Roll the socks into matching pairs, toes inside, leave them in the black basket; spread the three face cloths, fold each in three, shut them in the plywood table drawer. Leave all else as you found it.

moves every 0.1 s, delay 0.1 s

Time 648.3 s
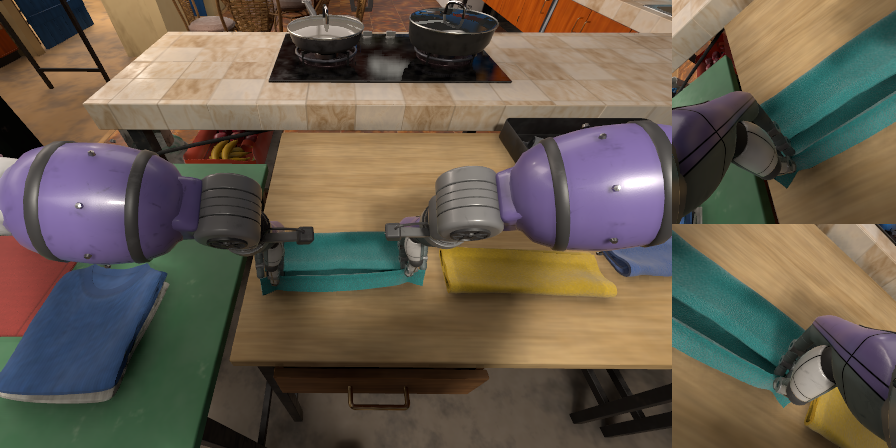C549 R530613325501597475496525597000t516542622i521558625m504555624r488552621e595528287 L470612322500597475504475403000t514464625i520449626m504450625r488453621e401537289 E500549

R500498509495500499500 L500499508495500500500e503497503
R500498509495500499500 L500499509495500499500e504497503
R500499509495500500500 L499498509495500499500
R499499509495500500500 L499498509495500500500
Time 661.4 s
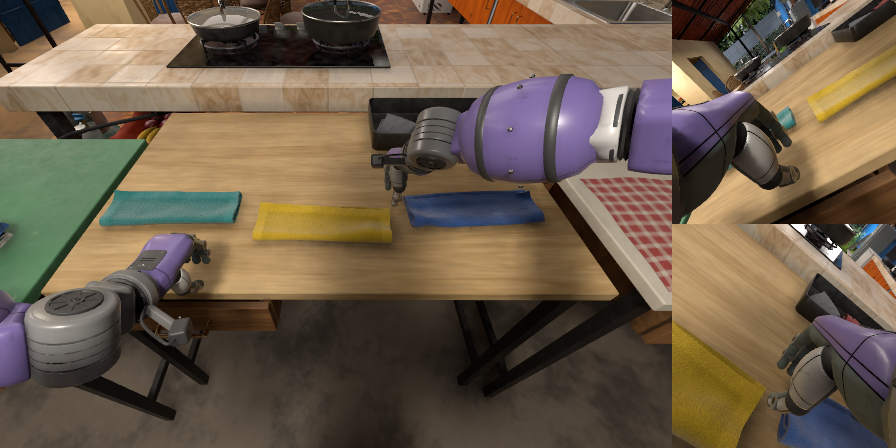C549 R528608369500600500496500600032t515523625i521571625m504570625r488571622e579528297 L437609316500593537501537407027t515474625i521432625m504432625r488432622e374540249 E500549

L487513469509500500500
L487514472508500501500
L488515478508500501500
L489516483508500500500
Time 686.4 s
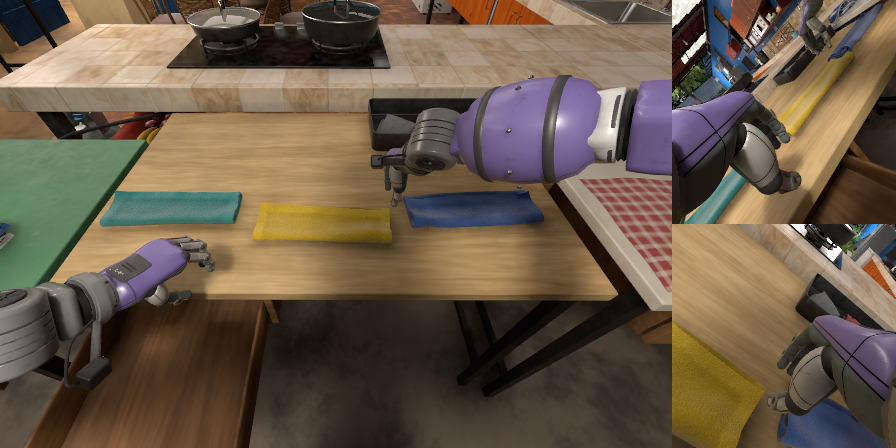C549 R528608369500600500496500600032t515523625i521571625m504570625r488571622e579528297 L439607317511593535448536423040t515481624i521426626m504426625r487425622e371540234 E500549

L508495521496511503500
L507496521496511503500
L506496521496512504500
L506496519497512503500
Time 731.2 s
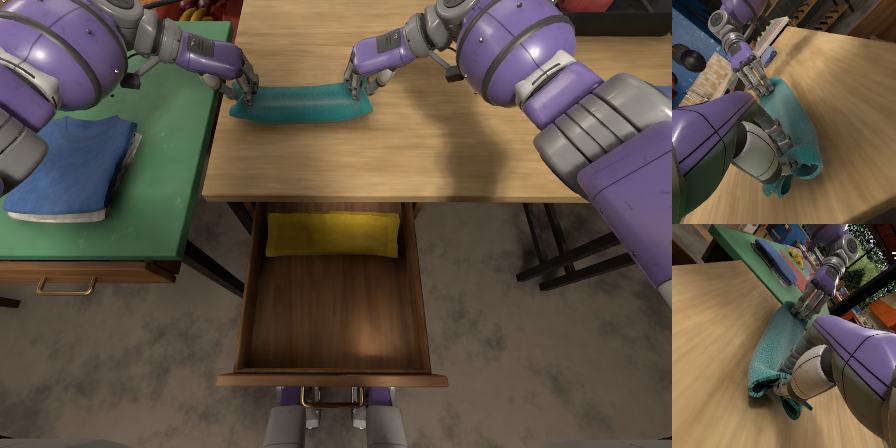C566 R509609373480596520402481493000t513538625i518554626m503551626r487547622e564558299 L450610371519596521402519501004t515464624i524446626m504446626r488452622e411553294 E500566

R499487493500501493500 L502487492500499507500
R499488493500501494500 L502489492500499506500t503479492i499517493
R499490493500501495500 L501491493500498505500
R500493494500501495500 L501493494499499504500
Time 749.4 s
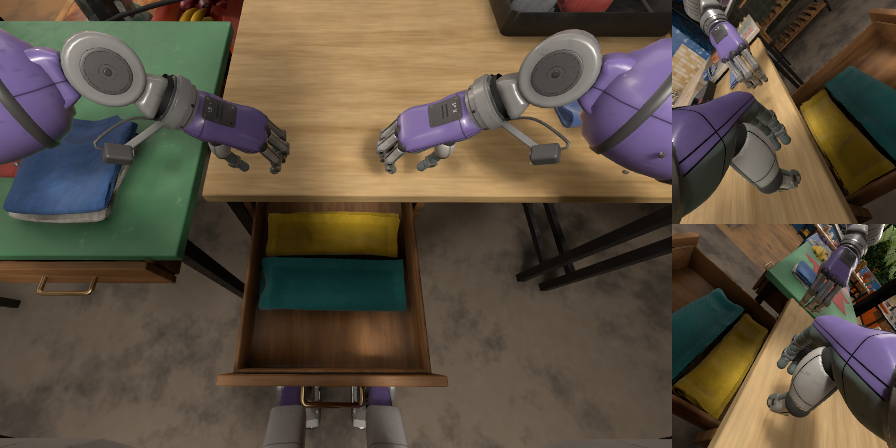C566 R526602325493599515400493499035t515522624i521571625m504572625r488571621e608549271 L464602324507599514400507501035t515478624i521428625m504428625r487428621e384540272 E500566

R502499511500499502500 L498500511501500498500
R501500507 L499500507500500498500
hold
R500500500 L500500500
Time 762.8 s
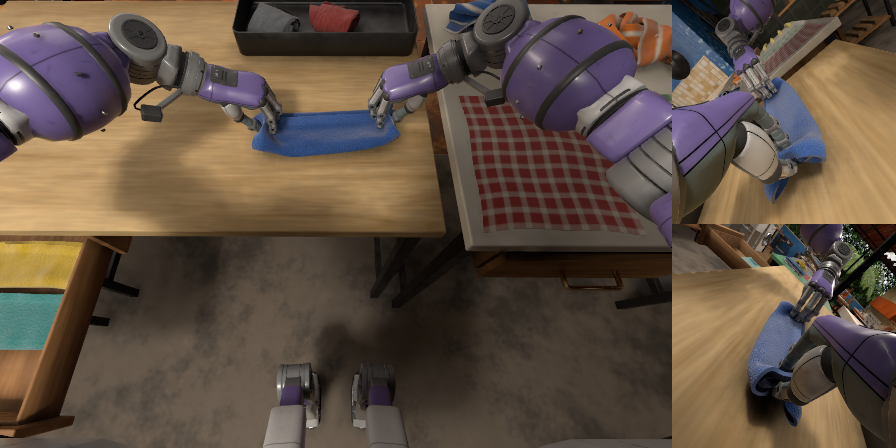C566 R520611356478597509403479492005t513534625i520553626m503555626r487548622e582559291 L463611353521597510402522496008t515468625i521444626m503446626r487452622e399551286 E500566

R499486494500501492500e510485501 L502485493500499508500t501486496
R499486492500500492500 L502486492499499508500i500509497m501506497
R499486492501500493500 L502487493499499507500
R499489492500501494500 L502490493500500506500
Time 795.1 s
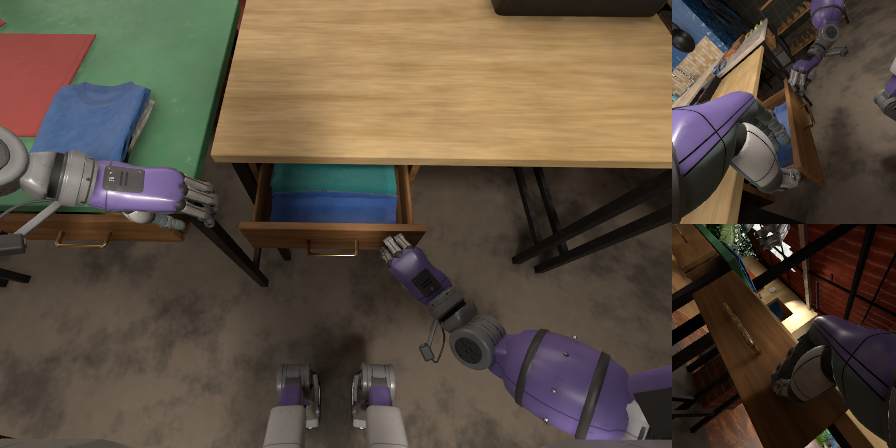C566 R523642303475564573438432539000t514540624i522549625m504550625r489543617e598582225 L440606300514599507402515485034t515477624i521429625m504429625r488428622e371530243 E500566

R502501521
R502501521
R502501520
R502501521499500501500
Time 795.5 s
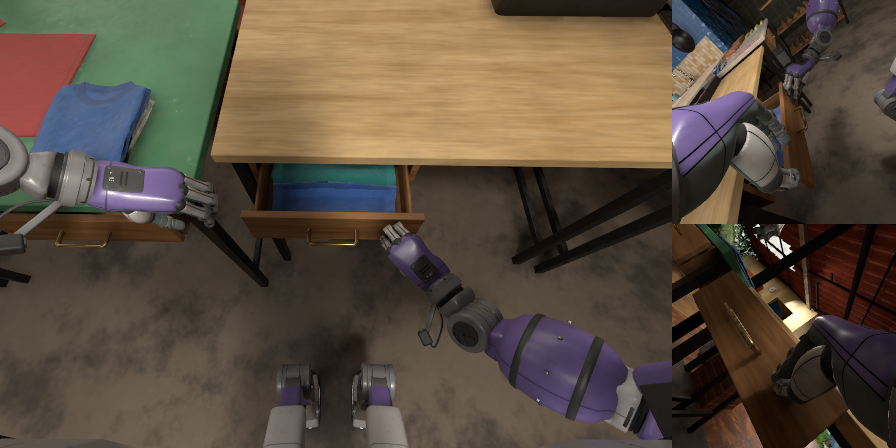C566 R523642309475564573438431539000t514540624i522549625m504550625r489543617e597583228 L440606300514599507402515485034t515477624i521429625m504429625r488428622e371530243 E500566

R502501521
R502501521
R502501520
R502501520e496503510
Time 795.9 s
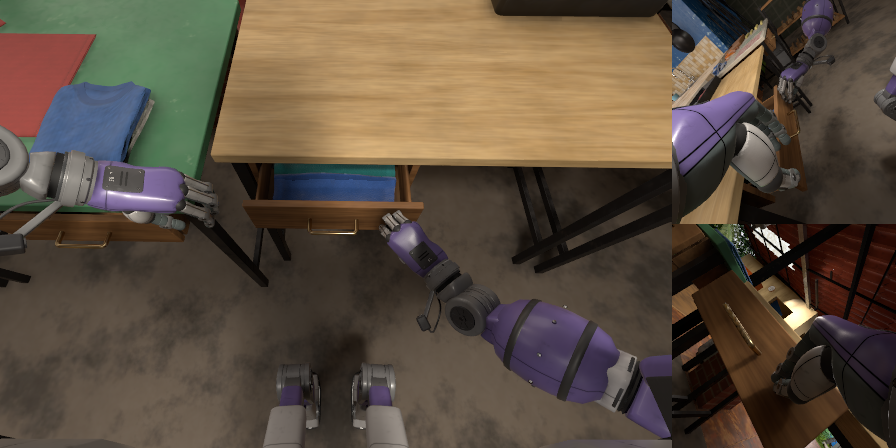C566 R523642314475564573439431539000t514540624i522549625m504550625r489543617e596584231 L440606300514599507402515485034t515477624i521429625m504429625r488428622e371530243 E500566

R502501520
R502501519
R502501518
R502501516
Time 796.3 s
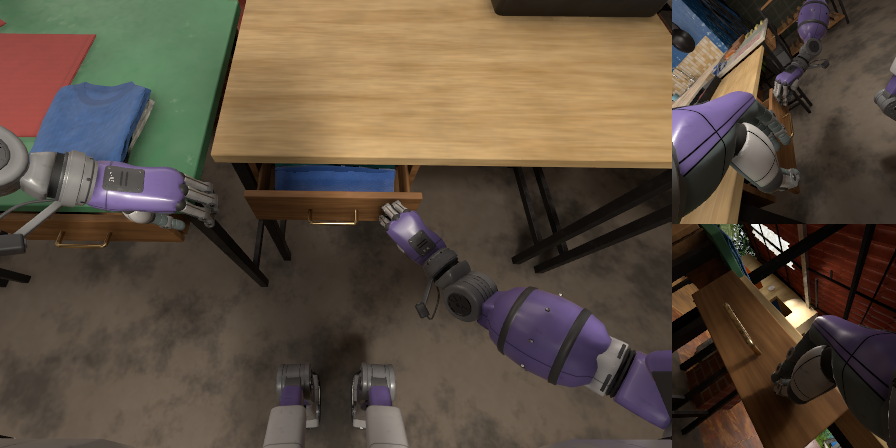C566 R523643320475564573439431539000t514540624i522549625m504550625r489543617e595585234 L440607300514599507402515485034t515477624i521429625m504429625r488428622e371530243 E500566

R502501515
R502501514
R502501513
R502501511i500502500
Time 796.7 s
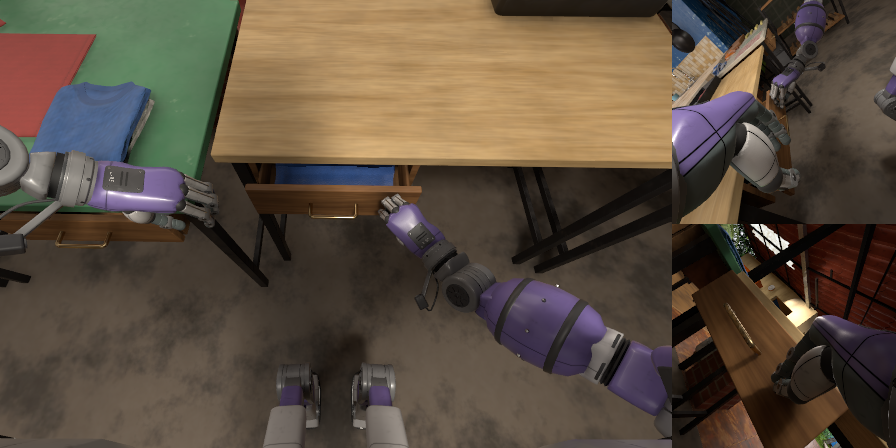C566 R523643323475564573439431539000t514540624i522549625m504550625r489543617e594586236 L440607300514599507402515485034t515477624i521429625m504429625r488428622e371530243 E500566

R502501509
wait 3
R502501507
R502501508
R502501509
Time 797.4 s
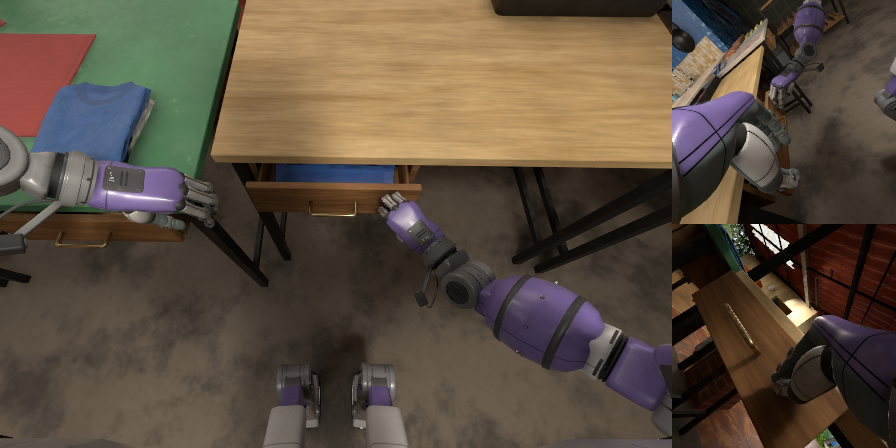C566 R523643324475564573439431539000t514540624i522549625m504550625r489543617e594586237 L440607300514599507402515485034t515477624i521429625m504429625r488428622e371530243 E500566

R502501510
R502501510
R502501509t500504499
R502501509
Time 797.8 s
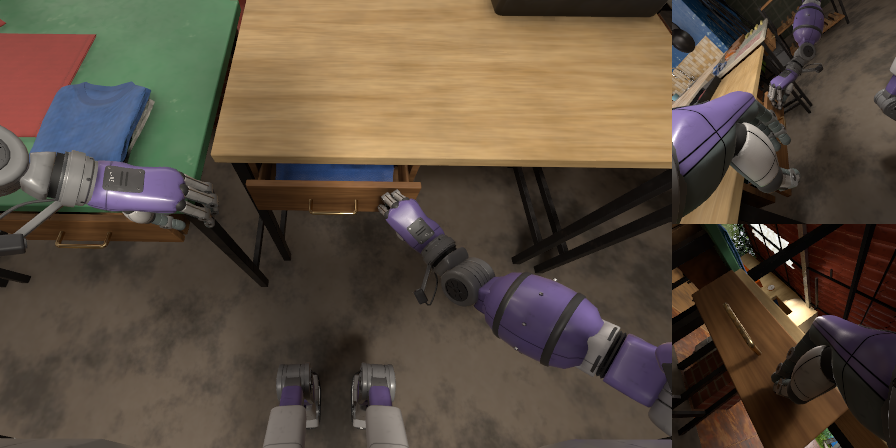C566 R523643325475564573439431539000t514540624i522549625m504550625r489543617e593586238 L440607300514599507402515485034t515477624i521429625m504429625r488428622e371530243 E500566

R502501509
R502501510
R502501510
R502501509
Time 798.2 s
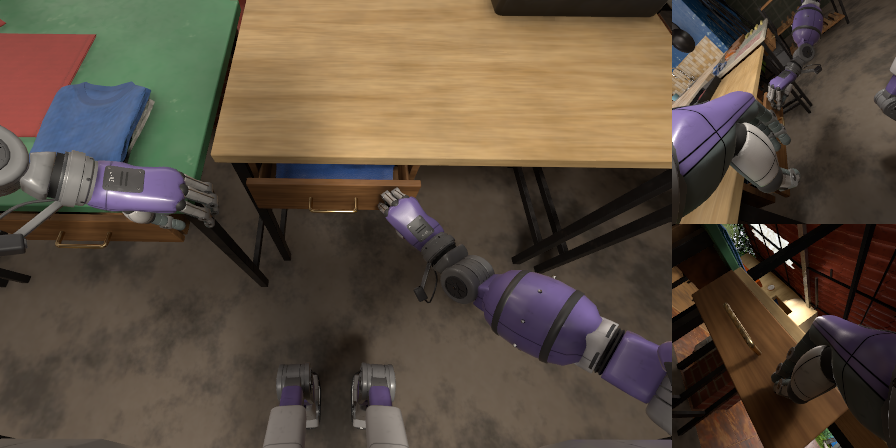C566 R523643327475564573439431539000t514540624i522549625m504550625r489543617e593586239 L440607300514599507402515485034t515477624i521429625m504429625r488428622e371530243 E500566

R502501509
R502501510
R502501510
R502501509
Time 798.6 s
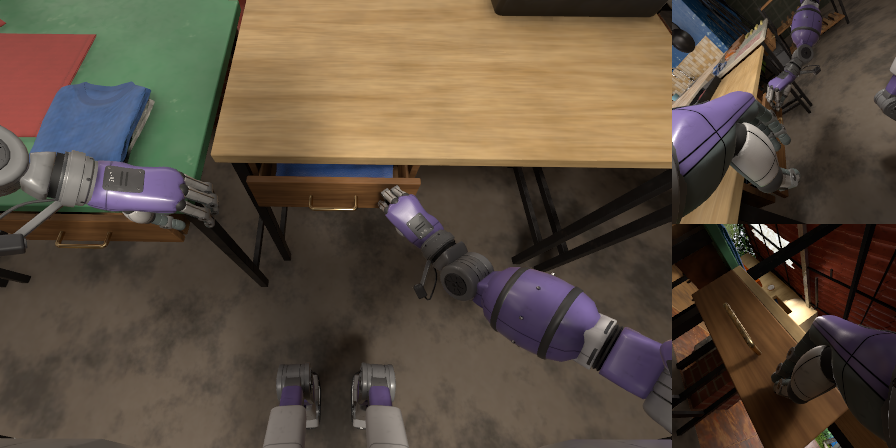C566 R523643328475564573439431539000t514540624i522549625m504550625r489543617e593586240 L440607300514599507402515485034t515477624i521429625m504429625r488428622e371530243 E500566

R502501509
R502501509
R502501510
R502501510
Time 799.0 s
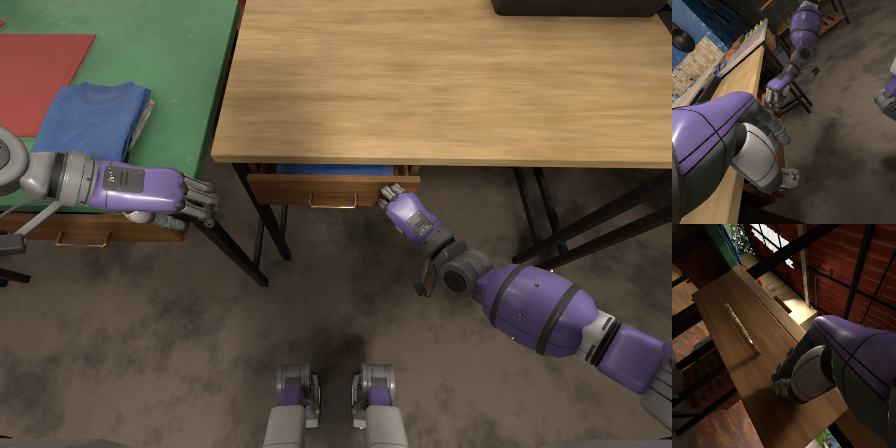C566 R523643329475564573439431539000t514540624i522549625m504550625r489543617e593586241 L440607300514599507402515485034t515477624i521429625m504429625r488428622e371530243 E500566

R502501509
R502501509
R502501509
R502501509
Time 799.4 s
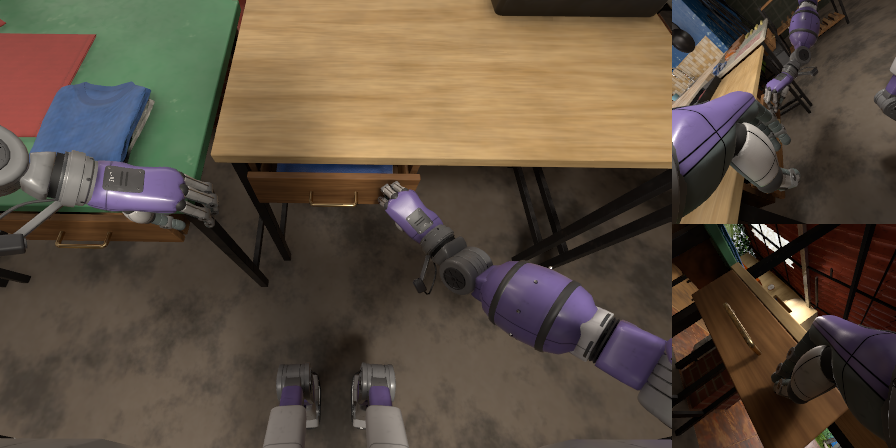C566 R523643330475564573439431539000t514540624i522549625m504550625r489543617e592586242 L440607300514599507402515485034t515477624i521429625m504429625r488428622e371530243 E500566

R502501509
R502501510
R502501510
R501501509
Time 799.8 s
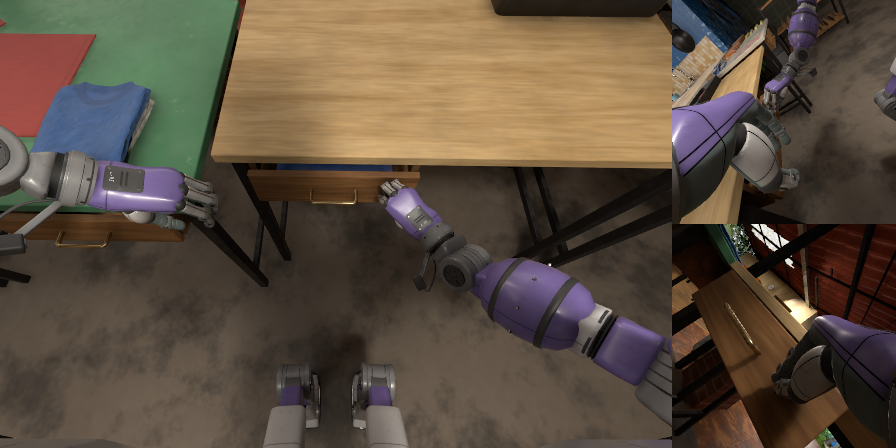C566 R523643332475564573439431539000t514540624i522549625m504550625r489543617e592586243 L440607300514599507402515485034t515477624i521429625m504429625r488428622e371530243 E500566

R501501509
R502501509
R502501509
R502501509
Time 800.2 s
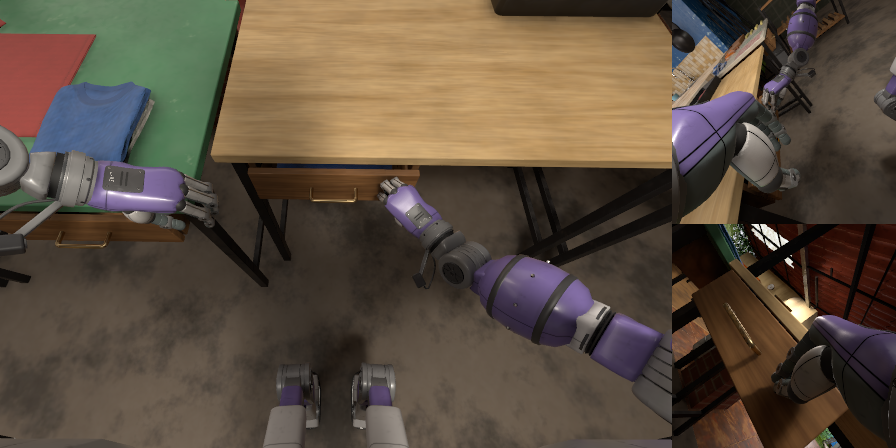C566 R523643333475564573439431539000t514540624i522549625m504550625r489543617e592586244 L440607300514599507402515485034t515477624i521429625m504429625r488428622e371530243 E500566

R501501510
R501501510
R502501509
R502501510
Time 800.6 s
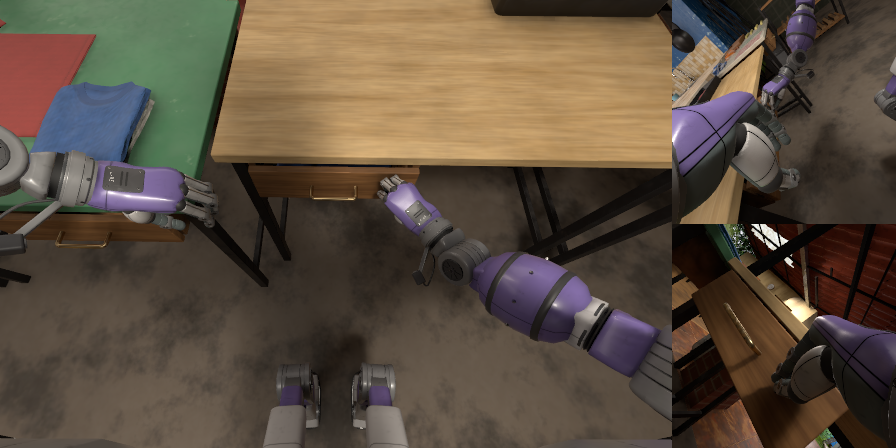C566 R523643334475564573439431539000t514540624i522549625m504549625r489543617e591586245 L440607300514599507402515485034t515477624i521429625m504429625r488428622e371530243 E500566

R502501511
R502501512
hold
R501501501r498510505
R502501501
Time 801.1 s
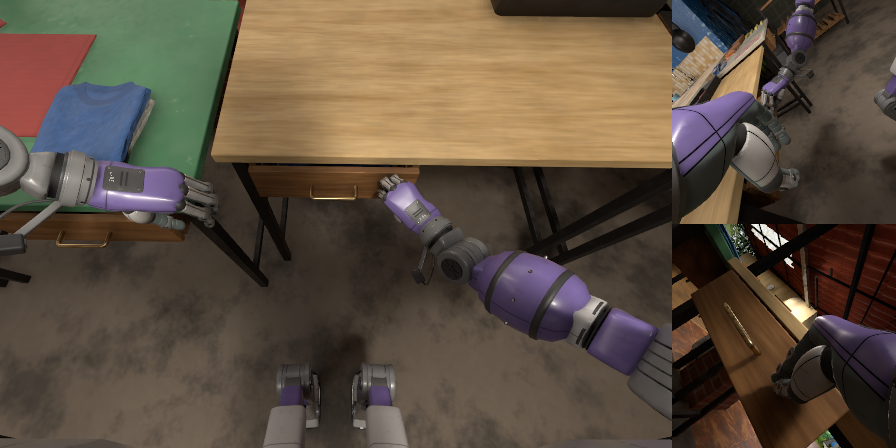C566 R523642335475564573439431539000t514539624i522549625m504548624r489542617e591586246 L440607300514599507402515485034t515477624i521429625m504429625r488428622e371530243 E500566

hold
hold
R500500504
hold
R501500502
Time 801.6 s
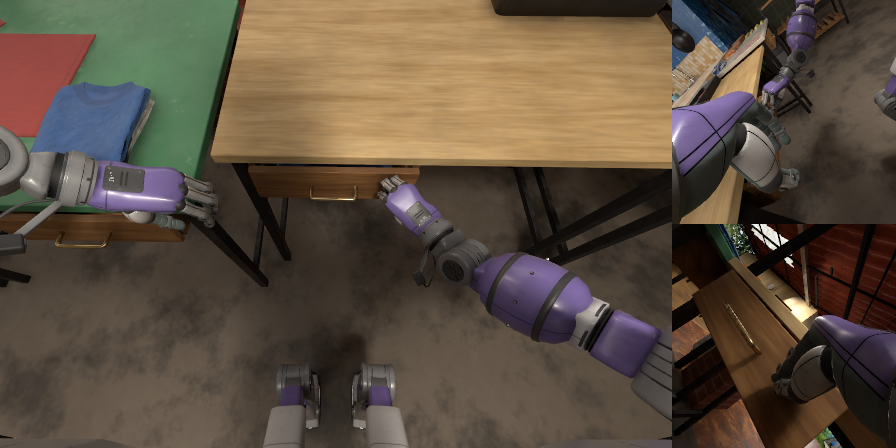C566 R523643334475564573439431539000t514540624i522549625m504549625r489544618e592586245 L440607300514599507402515485034t515477624i521429625m504429625r488428622e371530243 E500566

R501500497
R501500491
R500500487
R500500487
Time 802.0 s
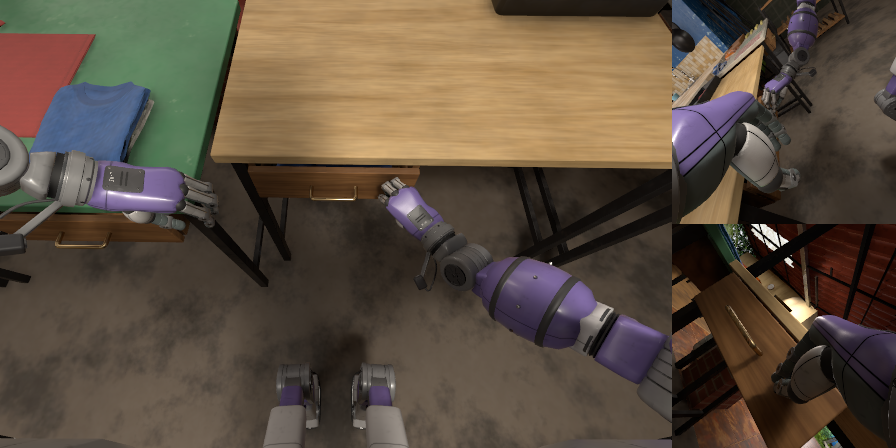C566 R524643331475564573439431540000t514540624i522549625m504549625r487550621e592586243 L440607300514599507402515485034t515477624i521429625m504429625r488428622e371530242 E500566

R500500493
R500500498i500501500
hold
hold
R502499496499500500500t501503499i501504501m500501500r500501500 L500499499t500505500i500496500m500496500r500496500
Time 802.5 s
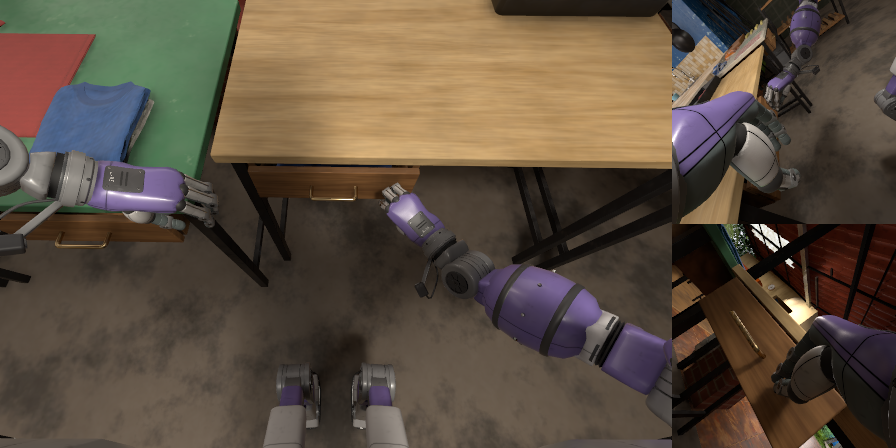C566 R524643328475564573439431540000t514540624i521548625m504549625r487551621e593585241 L440607300514599507402515485034t515477624i521429625m504429625r488428622e371530242 E500566

R505497491497499499500t500491501i502515503m500511502r499512502 L499499498t500510500i500490500m500490500r500491500
R507495487496499499500t500473501i501532503m499530502r500524502 L499498497t500515500i500486500m500486500r500486500
R509494486496499500500t500465500i501537501m500531500r500533500 L499498497t500514500i500486500m500486500r500486500
R510492486496499500500t501473499i499528499r501523499 L499498497
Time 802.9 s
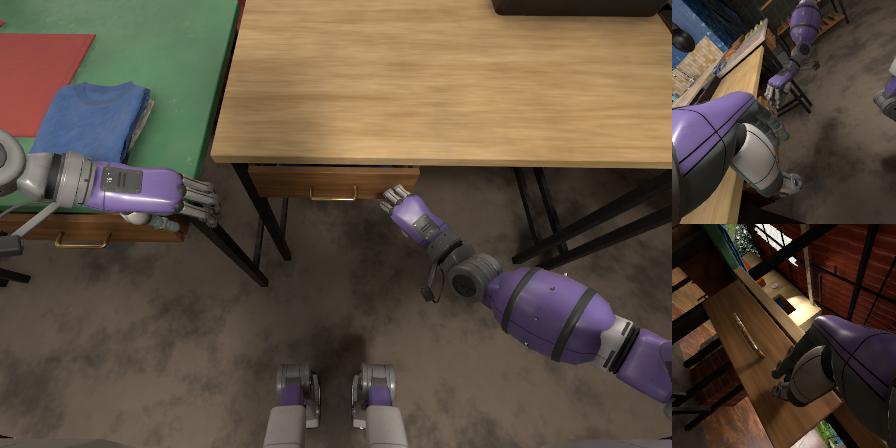C566 R525642325475567570438433541016t514530625i523560628m504562627r487563623e596583238 L440606299514599507402515485052t515486624i521419626m504419625r488419622e371530242 E500566

R511491486495499499500i499517497m501514499 L499499497i500496500m500496500
R511491485494499499500i499507497m500508499r500507499 L498499496
R512490485494499499500t500499500i499502498 L498499496
R513489486494498499500 L498499496
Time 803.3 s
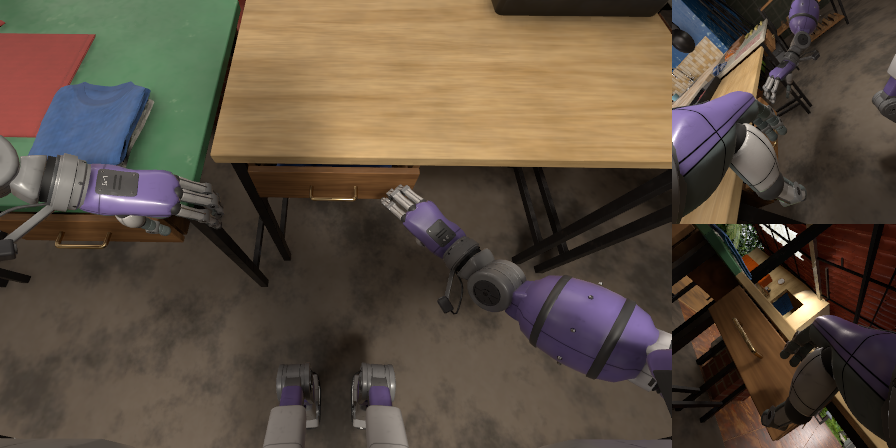C566 R530638318475572564437437546070t515504624i522590626m504588626r487587622e603577234 L439605298514599507402515485070t515496624i521411626m504411625r488410622e371529240 E500566

R514488486494498499500t500501500i500499500e515481491 L498499496500499500500
R514487487494498499500 L498500495501497499500
R514486488493498498500 L497500495502495498500
R514485489493498498500 L497500495502494497500
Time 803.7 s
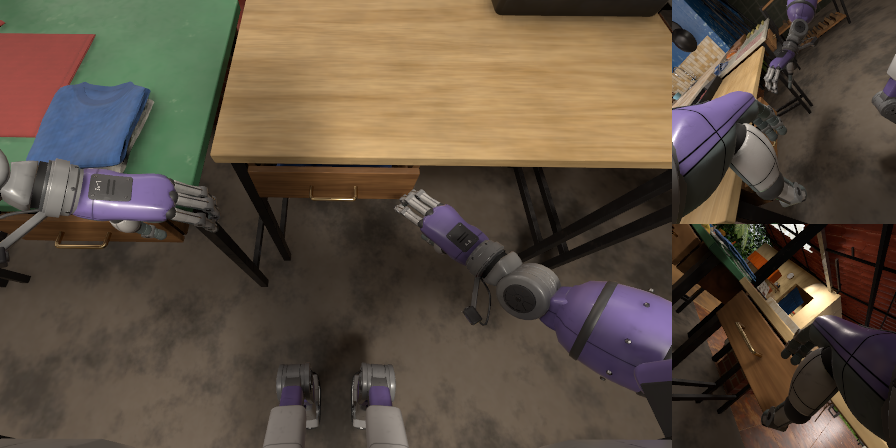C566 R536633311474578556434443549070t514504624i521589625m504589625r487590622e610569230 L438605296514599508403515483070t515496624i521410626m504411625r488410622e370528237 E500566

R514485490493498498500 L497501495502494497500
R515484490493498497500 L497501494502494497500
R515483491493498497500 L497501494502494497500
R514483492494498498500 L497501495502494497500
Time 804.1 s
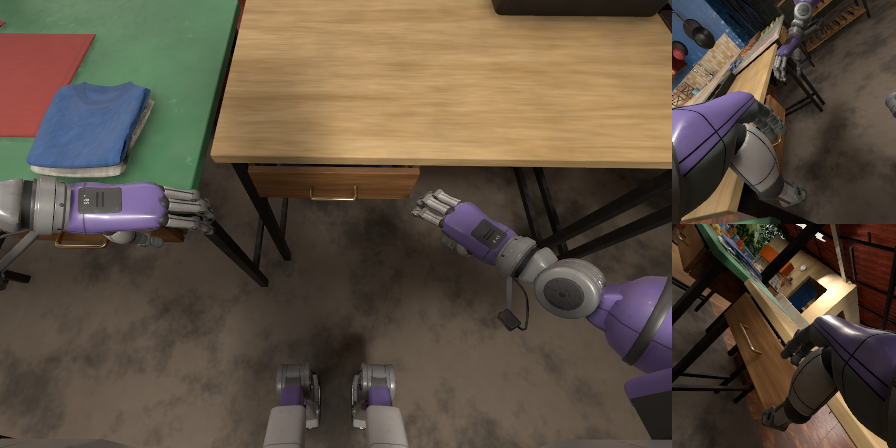C566 R543627306476585547431451553070t514504624i521589626m504589625r487590622e616557228 L437605294518598513405520475070t515496624i521410626m504411625r488410622e370527231 E500566

R513483493494498498500 L497501496502494497500
R513484494494498498500 L498501496502494497500
R512484495495498498500 L498501495502495498500
R511485495495499498500 L497501496501495498500
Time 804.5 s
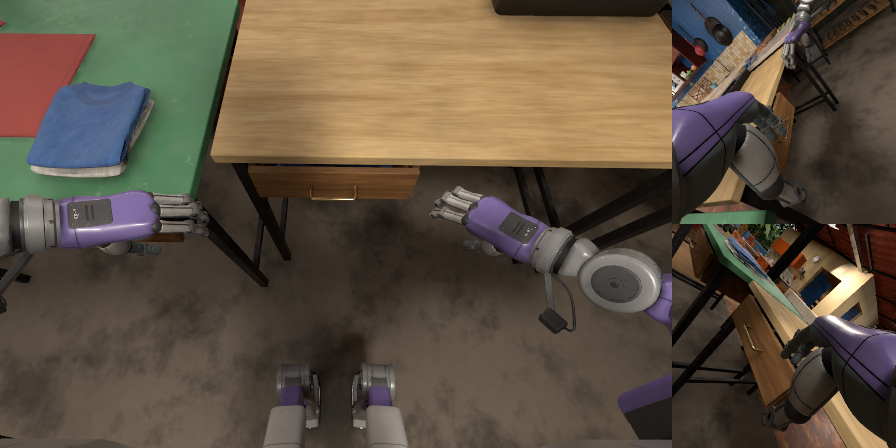C566 R549619303478590538428459555070t514504624i521589626m504589625r487590622e621542231 L436606292521596517409525467070t515496624i521410626m504411625r488410622e370525226 E500566

R511486496495499499500 L497502496501495498500
R510488498496499499500 L497502497501496498500
R508490499497499499500 L498501497501497499500
R504494499498499499500
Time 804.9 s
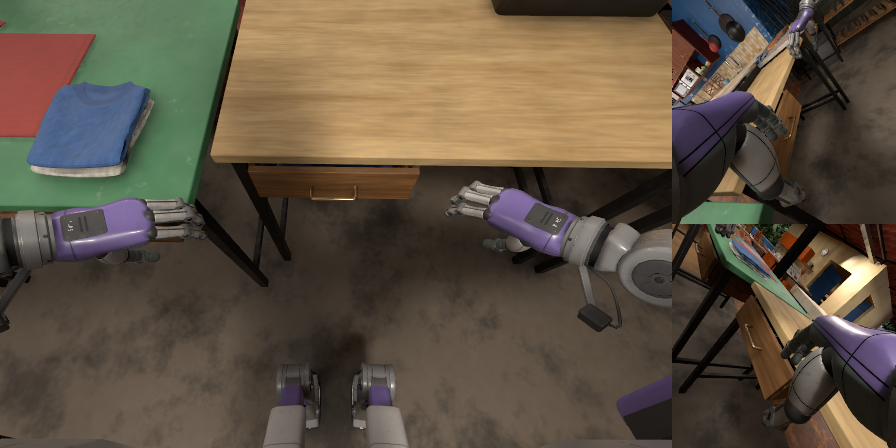C566 R554613301479593531426464557070t514504624i521589626m504589625r487590622e623527237 L435606290522595521412529461070t515496624i521410626m504411625r488410622e371525223 E500566

hold
hold
hold
hold
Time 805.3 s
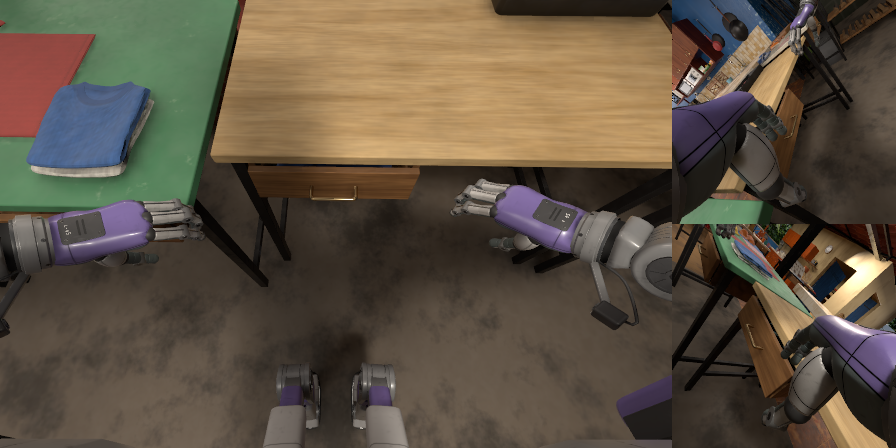C566 R555612300480593529425466557070t514504624i521589626m504589625r487590622e623523238 L435606290522595521413529460070t515496624i521410626m504411625r488410622e371524222 E500566

hold
hold
hold
hold
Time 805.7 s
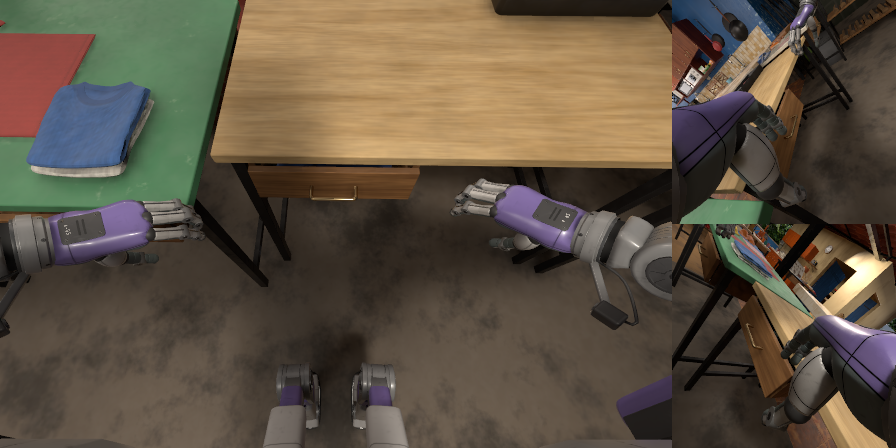C566 R555612300480593529425466556070t514504624i521589626m504589625r487590622e623523238 L435606290522595521413529460070t515496624i521410626m504411625r488410622e371524222 E500566

hold
hold
hold
hold
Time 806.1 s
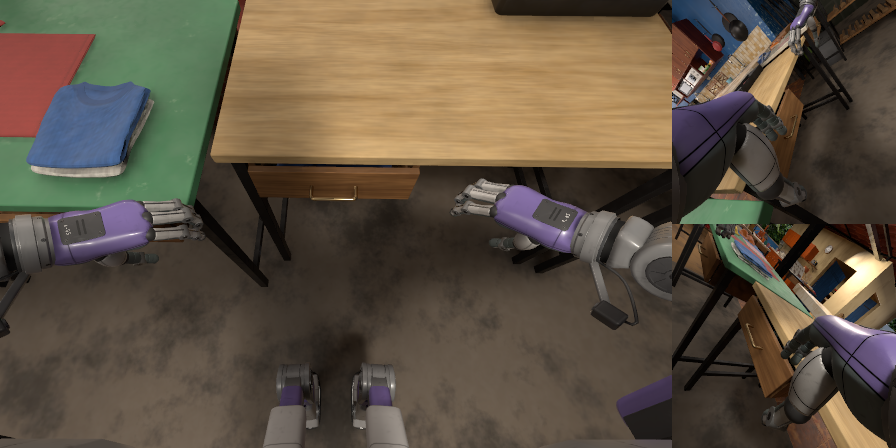C566 R555612300480593529425466556070t514504624i521589626m504589625r487590622e623523238 L435606290522595521413529460070t515496624i521410626m504411625r488410622e371524222 E500566

done
